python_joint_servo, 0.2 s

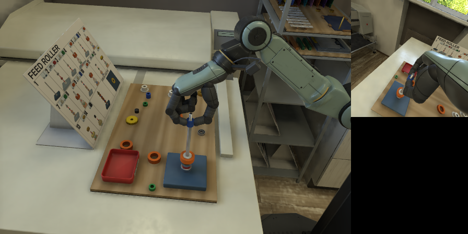R joints 10 4 122 16 -87 5, 578 4 200, 5 27 -96, 100 -8 3, 5, tips 22 38 129, 24 71 131, 8 54 78, -13 50 70. Torso joints 830. Base. Camera 660 532 663, -7 -77 -64, -100 6 3
arm.servo_j([0.180, 0.078, 2.121, 0.283, -1.523, 0.080])
arm.gripper.move(0.005)
arm.move_thumb(0.022, 0.038, 0.129)
arm.move_index(0.024, 0.071, 0.131)
arm.move_middle(0.008, 0.054, 0.078)
arm.move_ring(-0.013, 0.050, 0.070)
torso.move(0.830)
base.move(0.000, 0.000, 0.000)

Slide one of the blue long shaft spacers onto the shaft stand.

arm.servo_j([0.177, 0.032, 2.048, 0.285, -1.405, 0.050])
arm.gripper.move(0.000)
arm.move_thumb(0.022, 0.042, 0.128)
arm.move_index(0.025, 0.067, 0.129)
arm.move_middle(0.008, 0.053, 0.077)
arm.move_ring(-0.014, 0.050, 0.070)
base.move(0.000, 0.000, 0.001)
